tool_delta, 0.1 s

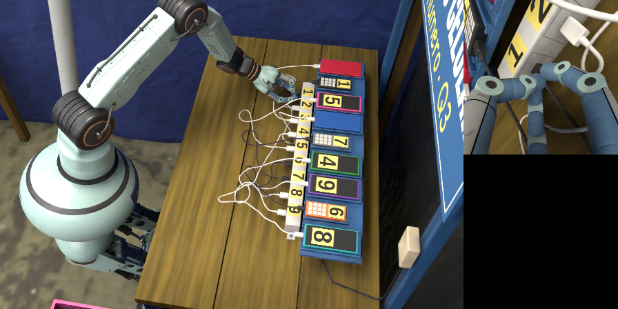R 193 1203 1210, 85 52 -10, -52 85 5, 3, tips 0 -3 141, 13 1 146, -14 -1 146. Base. Camera 1232, -1 78 62, 100 1 0

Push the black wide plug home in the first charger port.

R500500500500500500515t500483506i506507501m495508501 B500500500
